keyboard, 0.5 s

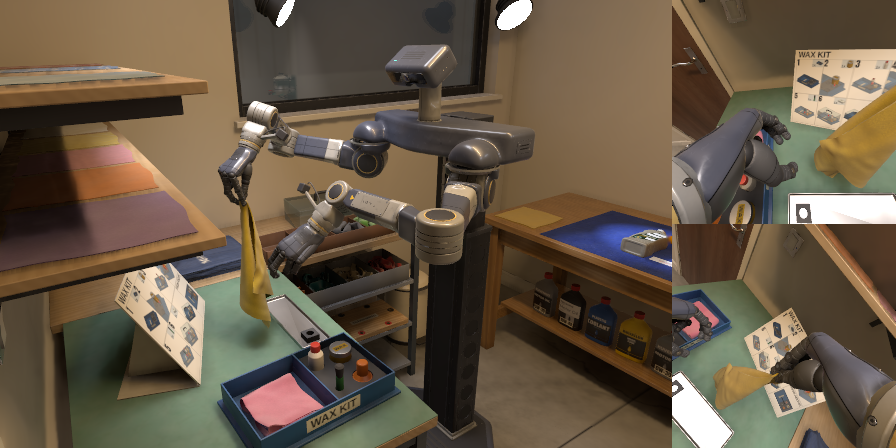R -263 378 1200, 0 100 0, -64 0 -77, 0, tips 15 43 125, 27 49 125, 5 50 126, -10 43 56, -22 41 51. L -149 521 1078, -35 88 31, 65 0 76, 36, tips 15 -21 124, 24 -72 126, 6 -73 125, -10 -40 66, -21 -39 60. Base. Camera 1576, -1 35 94, 100 3 0

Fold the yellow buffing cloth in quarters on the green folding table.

R> d1 s1 L> d28 r14 s14 i7 e3 j8 x1
